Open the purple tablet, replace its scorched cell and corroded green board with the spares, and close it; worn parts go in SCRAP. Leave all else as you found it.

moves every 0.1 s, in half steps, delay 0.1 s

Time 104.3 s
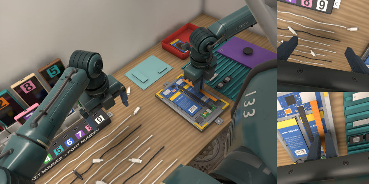C549 R526657375500600500578499563011e593588399 L456636342500600500578500563110e430583272

R462510465
R483508484
hold
hold
hold
hold
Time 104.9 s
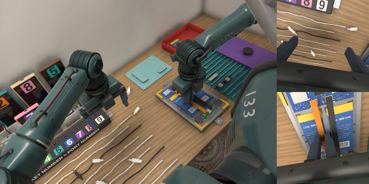C549 R520659369500600500578500563011e587590398 L456636342501600500578500563110e430583272

R500504500
R500508500
R500508500
R500506500
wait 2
R500502500500500500511
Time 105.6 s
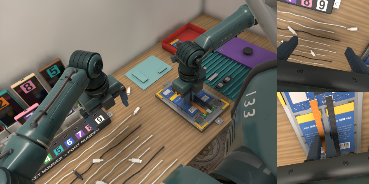C549 R520660369500600500578500563011e587591398 L456636342500600500578500563110e430583272

hold
hold
hold
hold
R500494500
R500488500500500500485
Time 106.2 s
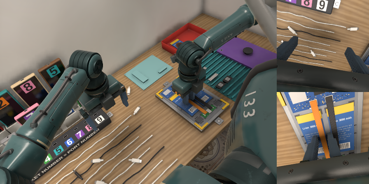C549 R520660369500600500578500563022e587591398 L456636342501600500578500563110e430583272

hold
hold
hold
hold
R500506500
